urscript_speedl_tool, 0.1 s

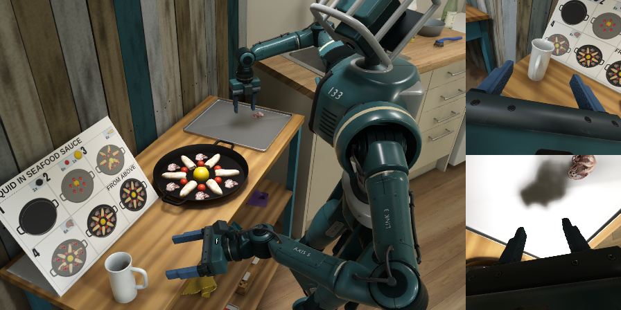R 40 780 1471, 0 100 -1, 95 0 32, 59. L -138 736 669, -97 25 2, 2 -1 100, 94. Base. Camera 871, 0 56 83, 100 1 0

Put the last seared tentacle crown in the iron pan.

speedl(in_tool([0.119, 0.214, 0.017, 0.04, -0.04, -0.81]), a=5) # right
rq_move(117) # right
speedl(in_tool([0.000, 0.000, 0.000, 0.00, 0.00, 0.00]), a=5) # left
rq_move(37) # left
set_base([0.000, 0.000, 0.00])
